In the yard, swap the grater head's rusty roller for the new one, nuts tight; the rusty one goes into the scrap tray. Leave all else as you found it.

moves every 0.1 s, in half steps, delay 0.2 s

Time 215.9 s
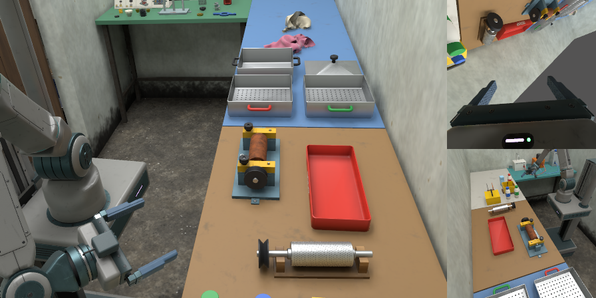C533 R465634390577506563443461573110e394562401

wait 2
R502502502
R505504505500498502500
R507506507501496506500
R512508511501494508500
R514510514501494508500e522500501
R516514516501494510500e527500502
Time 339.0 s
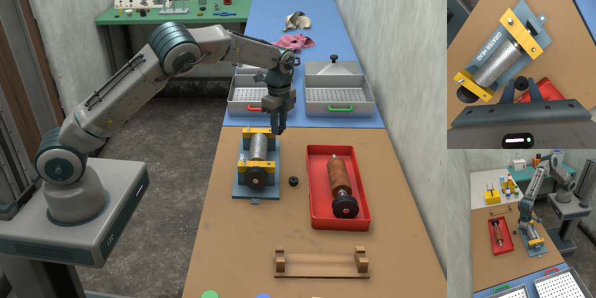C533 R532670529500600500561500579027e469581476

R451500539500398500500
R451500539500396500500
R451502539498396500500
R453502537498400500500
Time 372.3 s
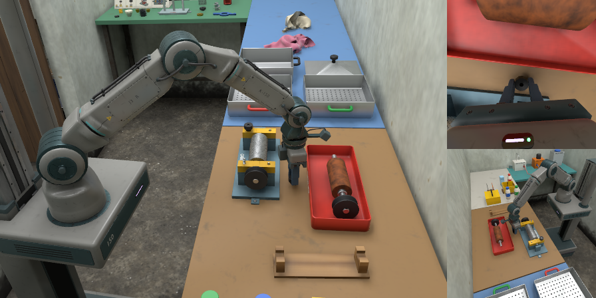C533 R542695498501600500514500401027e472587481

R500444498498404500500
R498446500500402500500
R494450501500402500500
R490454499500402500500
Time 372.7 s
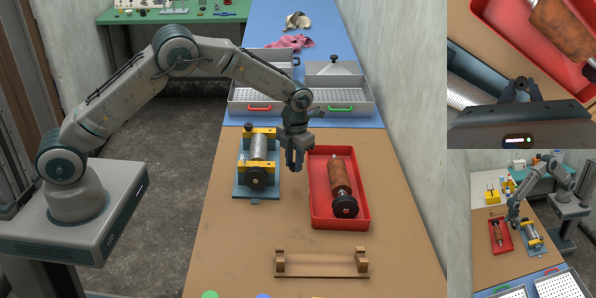C533 R542683498500600500568500427027e469582475

R482460499498402500500e485476476
R476468499498402500500
R468476500498402500500
R464482499500402500500
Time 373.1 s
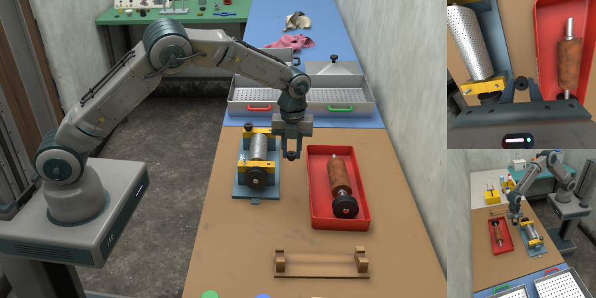C533 R539673498500600500600500493027e467576468

R456490500500402502500
R450494501498402502500
R446498502498402500500
R444498502500402500500
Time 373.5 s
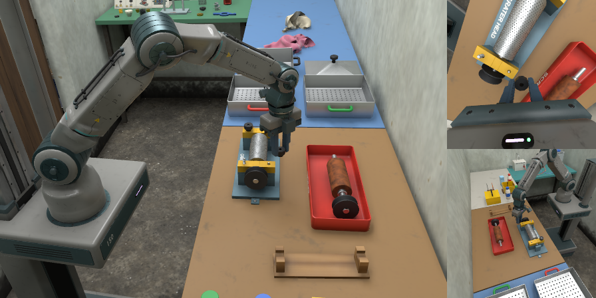C533 R530670498500600500578500562027e463571461

R444500502500402500500
R444500502500400500500
R444500502500400502500
R446500502500404502500
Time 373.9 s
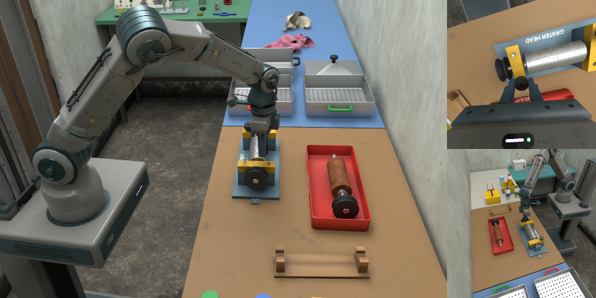C533 R518670499501600500515500599027e458567455

R454508500500418500500
R462512501500436500500
R478510501500464500500
R494504499500488502500
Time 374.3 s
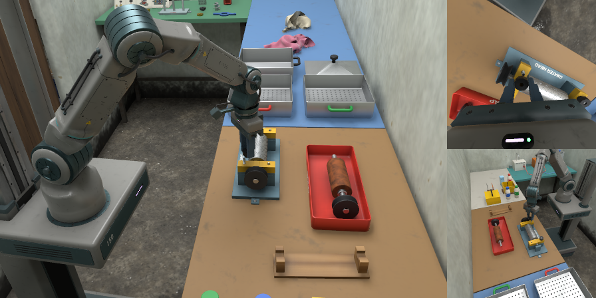C533 R507671499500600500451500587027e454564448

hold
R500500500500500500500
hold
R500500500
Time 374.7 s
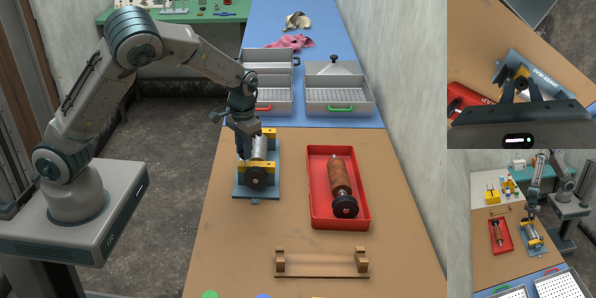C533 R505672499499600500442499581027e454564447

R502508500
R500516500
R500518500
R500516500500508500500
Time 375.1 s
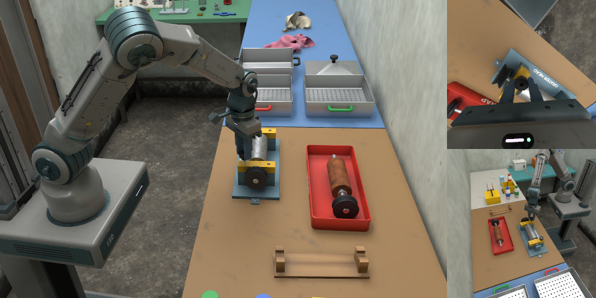C533 R505673499500600500442500581027e454565447

R500510500500546500500
R500504500500588498500
R500502500500608498500
R500502500500610500500
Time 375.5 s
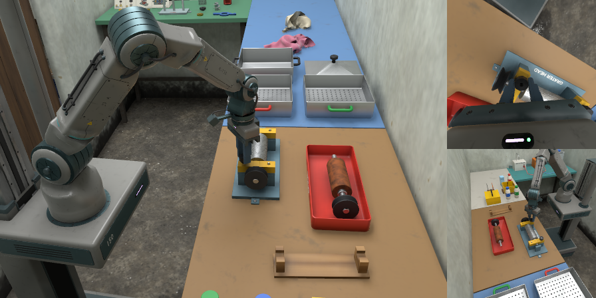C533 R505676499500600500463500593028e455565449

R500502500500610500500
R500500500500612500500
R500500500502612500500
R500500500502612500500
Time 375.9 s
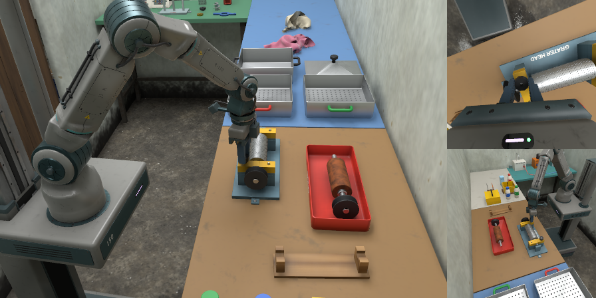C533 R505676499500600500544500590027e452562456

R500500500502610500500
R500500500502610498500
R500500500502610498500
R500500500502612498500
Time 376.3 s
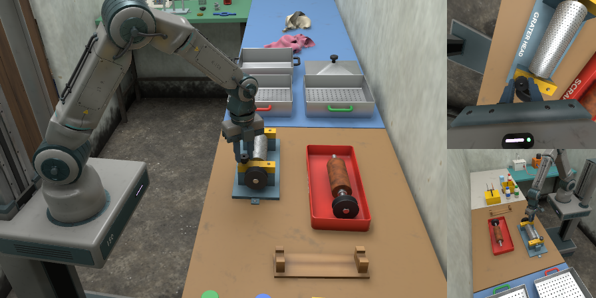C533 R505676499500600500596500528027e449560463

R500500500504612497500
R500500500504610497500
R500500500502610498500
R500498500502610498500
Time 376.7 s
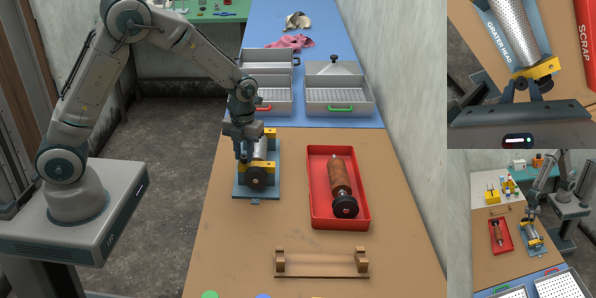C533 R505676499500600500585500447028e446559469

R500498500502612498500
R500498500502612500500
R500498500502610498500
R500498500504610497500
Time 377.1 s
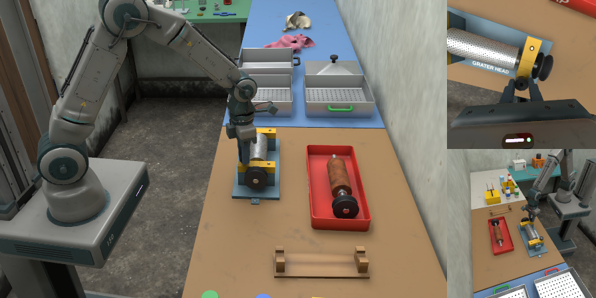C533 R505676499500600500517500402027e444559475

R500498500504612497500
R500498500504612499500
R500498500504610497500
R500498500504610497500
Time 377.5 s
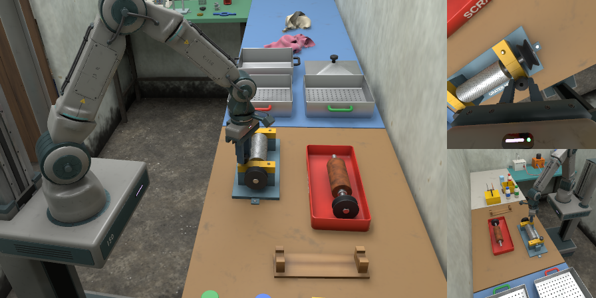C533 R505676499500600499438499421027e442559482

R500498500504612497500
R500498500504612497500
R500498500504610497500
R500496500504610497500
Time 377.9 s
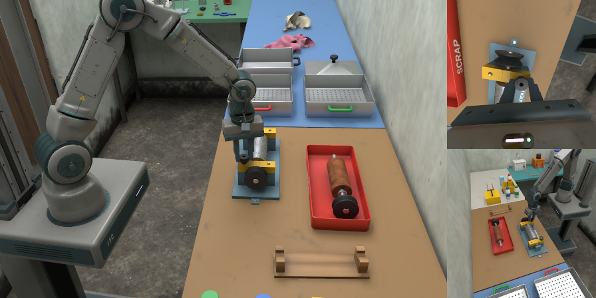C533 R505676499499600499400499493027e440560488

R500496500502610498500
R500496500502610498500
R500496500502612498500
R500496502502604498500
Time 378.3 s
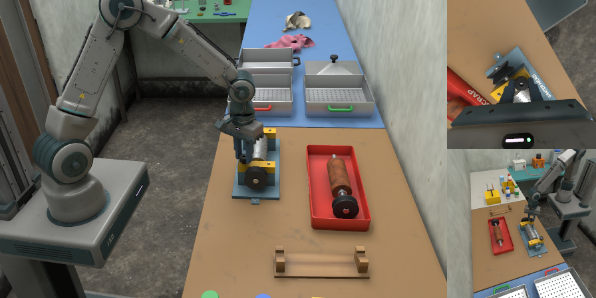C533 R505676499499600500428499569027e437562495

R500496502502564498500
R500496502502522498500
hold
hold
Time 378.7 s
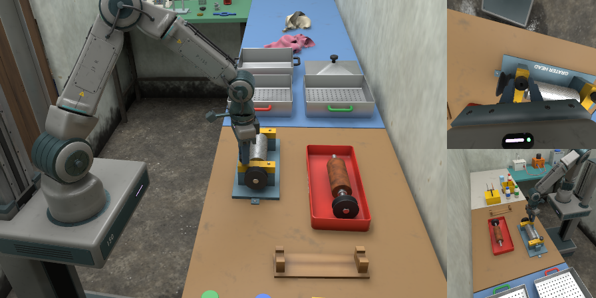C533 R505676499499600500480500598027e435564501

R500496500500500498511
hold
hold
hold
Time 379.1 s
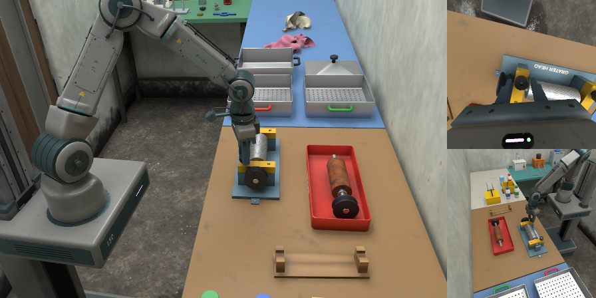C533 R505676499500600500480500598038e435564501

R500500500500474500500
R498500500500430500500
R500498498498400500500
R500500498498390500500
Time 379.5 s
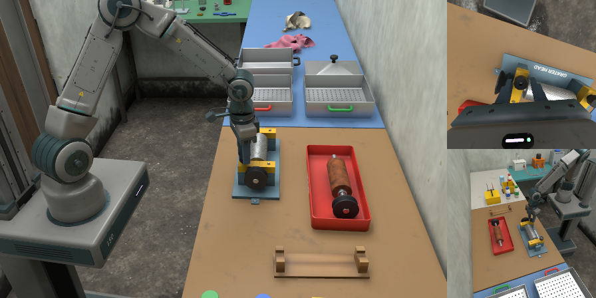C533 R505676499500600500466500594038e435563501

R500500500500390500500
R500500498500390500500
R500500498498390500500
R500500500498388500500
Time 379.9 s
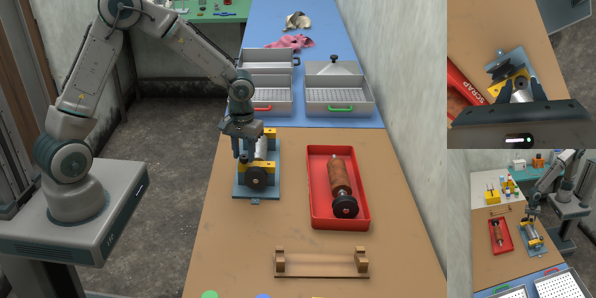C533 R505676499500600500408500539038e437561493

R500500500498388500500
R500498498498390500500
R500500500498390500500
R500500500500390502500
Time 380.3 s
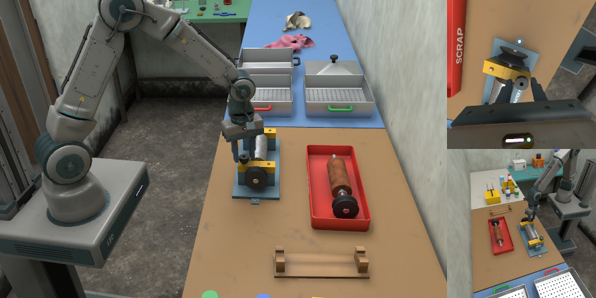C533 R505676499501600500409500458038e440559486

R500500500500390502500e509498479
R500500500498390500500
R498500502498388500500
R500500498498388500500
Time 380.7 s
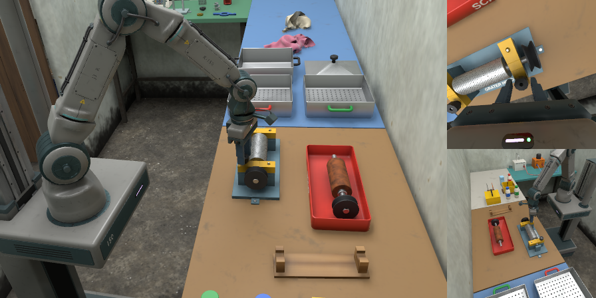C533 R505675499500600500470500404038e442559480

R502500498500390500500
R500500500500390500500
R500500500498390500500
R500500500498390500500
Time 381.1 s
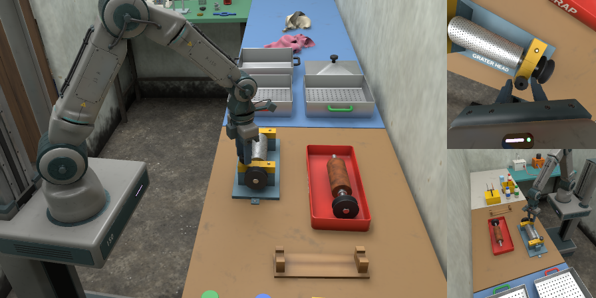C533 R505676499500600500551500414038e444558474

R500500500500388500500
R498500498500388500500
R498500498498390500500
R500500500498390500500
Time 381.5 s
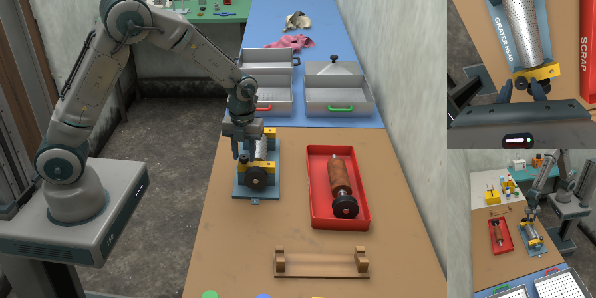C533 R505675499500600500598500481038e447559468

R500500500500390500500
R500500500500390500500
R500502500498390500500
R500502500498388500500
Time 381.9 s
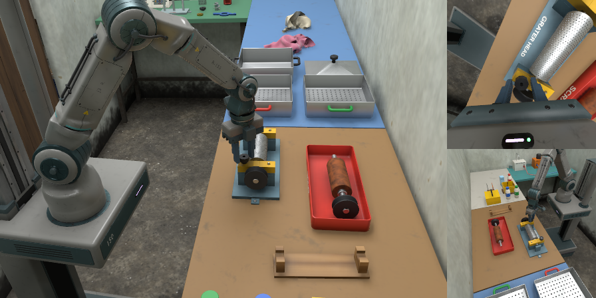C533 R505675499500600500580500560038e449560461

R500500500500388500500
R500500498500390500500
R500500498500416500500
R500500500500458500500
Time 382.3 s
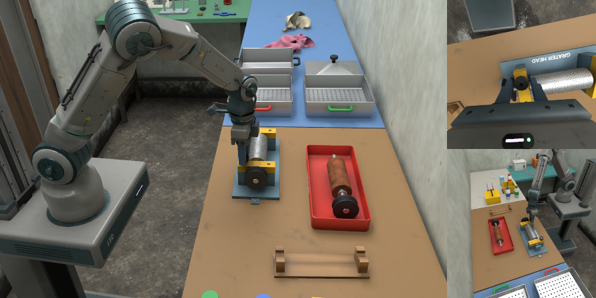C533 R505676499500600500509500600038e453563454

hold
hold
hold
R500500500500502500461
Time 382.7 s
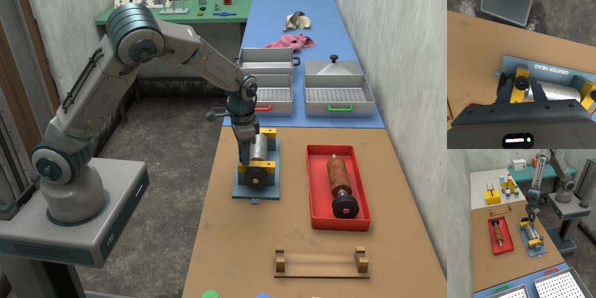C533 R505676499500600500480500598038e454564450

hold
R500500500500500500500
hold
R500500500500524500500
R500500500502570500500
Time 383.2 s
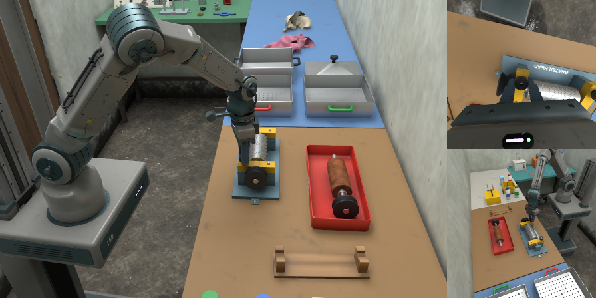C533 R505676499500600500480500598027e454564450

R500500500502602500500
R500500500502610500500
R500500500502610500500
R500500500502610500500
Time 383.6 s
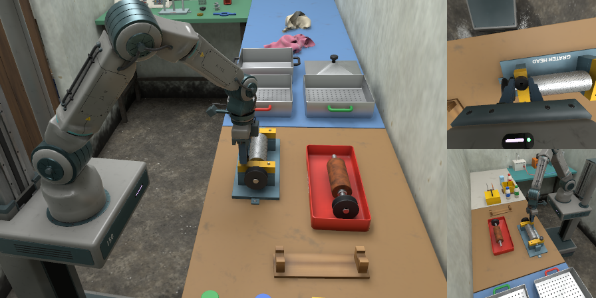C533 R505676499500600500525500597027e453562455

R500500500502612500500
R500500500502612500500
R500500500502610498500
R500500500502610498500
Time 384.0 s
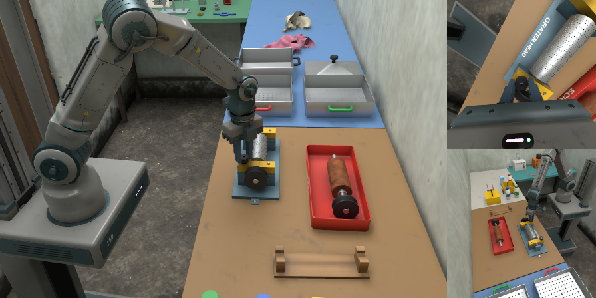C533 R505676499500600499588501547027e450560462

R500500500502612498500
R500500500502612498500
R500500500502610498500
R500500500502610498500
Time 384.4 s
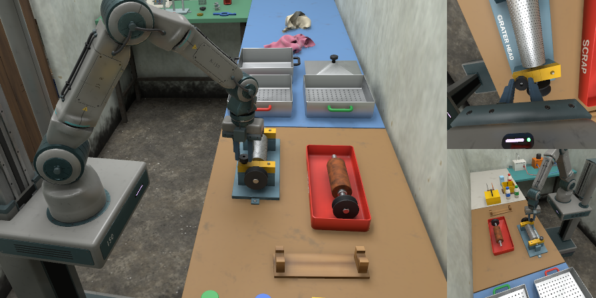C533 R505676499499600499594500465027e447559468

R500500500502610498500
R500500500502610498500
R500500500502612498500
R500500500502612498500
